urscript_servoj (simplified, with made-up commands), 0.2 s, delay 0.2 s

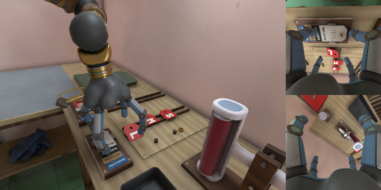R joints 67 90 -81 105 92 -98 -53, 645 -424 317, 0 0 -100, 0 100 0, 195, tips 0 -110 179, 109 0 179, 0 109 179, -109 0 179. L joints 28 71 -112 130 51 -87 66, 434 -13 44, 16 -3 -99, -74 66 -14, 134, tips 0 77 179, 79 -1 179, 0 -77 179, -77 0 179. Torso joints 360. Camera 304 -397 365, 44 77 -45, 87 -48 3
right: servoj([1.1731, 1.5728, -1.4191, 1.8239, 1.6087, -1.7170, -0.9173])
right: rq_move(0)
right: set_thumb([0.000, -0.110, 0.179])
right: set_index([0.109, 0.000, 0.179])
right: set_middle([0.000, 0.109, 0.179])
right: set_ring([-0.109, 0.000, 0.179])
left: servoj([0.4853, 1.2370, -1.9610, 2.2636, 0.8960, -1.5181, 1.1498])
left: rq_move(80)
left: set_thumb([0.000, 0.077, 0.179])
left: set_index([0.079, -0.001, 0.179])
left: set_middle([0.000, -0.077, 0.179])
left: set_ring([-0.077, 0.000, 0.179])
set_torso([0.360])

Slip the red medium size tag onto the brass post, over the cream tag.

left: servoj([0.4811, 1.2541, -1.9368, 2.2778, 0.9225, -1.5325, 1.1545])
left: rq_move(79)
left: set_thumb([0.000, 0.078, 0.179])
left: set_index([0.078, 0.000, 0.179])
left: set_ring([-0.078, 0.000, 0.179])
